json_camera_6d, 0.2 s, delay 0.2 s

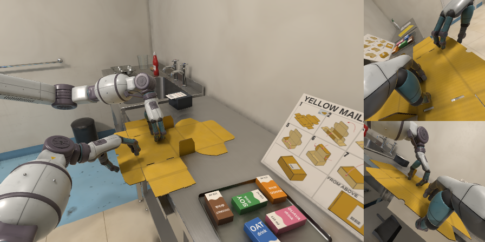R -225 151 803, 38 64 67, 67 -69 28, 74, tips 21 10 153, 30 105 155, 6 105 154. L -127 65 963, 2 88 47, -50 -40 77, 42, tips 21 -26 153, 30 -88 154, 5 -90 154. Base. Camera 523, -2 -89 -46
{"right": {"position": [-0.225, 0.151, 0.803], "rotation": [-0.638, -0.347, 0.687, 0.672, -0.687, 0.277], "gripper": 0.074, "thumb": [0.021, 0.010, 0.153], "index": [0.030, 0.105, 0.155], "middle": [0.006, 0.105, 0.154]}, "left": {"position": [-0.127, 0.065, 0.963], "rotation": [-0.868, 0.252, -0.428, -0.496, -0.397, 0.772], "gripper": 0.042, "thumb": [0.021, -0.026, 0.153], "index": [0.030, -0.088, 0.154], "middle": [0.005, -0.090, 0.154]}, "base": [0.000, 0.000, 0.000]}

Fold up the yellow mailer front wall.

{"right": {"position": [-0.196, 0.112, 0.797], "rotation": [-0.638, -0.348, 0.687, 0.672, -0.687, 0.277], "gripper": 0.068, "thumb": [0.021, 0.010, 0.153], "index": [0.030, 0.106, 0.155], "middle": [0.006, 0.105, 0.155]}, "left": {"position": [-0.127, 0.079, 0.972], "rotation": [-0.868, 0.252, -0.427, -0.496, -0.415, 0.763], "gripper": 0.049, "thumb": [0.022, -0.025, 0.153], "index": [0.031, -0.098, 0.156], "middle": [0.005, -0.090, 0.155]}, "base": [0.000, 0.000, 0.000]}
